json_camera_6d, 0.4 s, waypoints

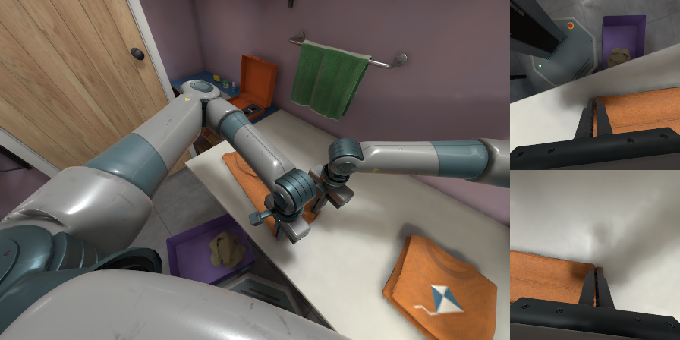R 215 135 606, 0 64 77, 53 65 -55, 4. L 79 206 547, 0 64 77, -53 -65 54, 7. Base. Head 18 50. Camera 569, 0 -64 -77
{"right": {"position": [0.215, 0.135, 0.606], "rotation": [0.850, -0.403, 0.339, 0.526, 0.650, -0.547], "gripper": 0.004}, "left": {"position": [0.079, 0.206, 0.547], "rotation": [-0.849, 0.407, -0.337, -0.529, -0.654, 0.541], "gripper": 0.007}, "base": [0.000, 0.000, 0.000], "head": [0.312, 0.874]}

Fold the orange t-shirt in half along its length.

{"right": {"position": [0.224, 0.124, 0.604], "rotation": [0.831, -0.427, 0.356, 0.556, 0.640, -0.530], "gripper": 0.004}, "left": {"position": [0.090, 0.199, 0.542], "rotation": [-0.830, 0.429, -0.357, -0.558, -0.638, 0.530], "gripper": 0.005}, "base": [0.000, 0.000, 0.000], "head": [0.313, 0.874]}
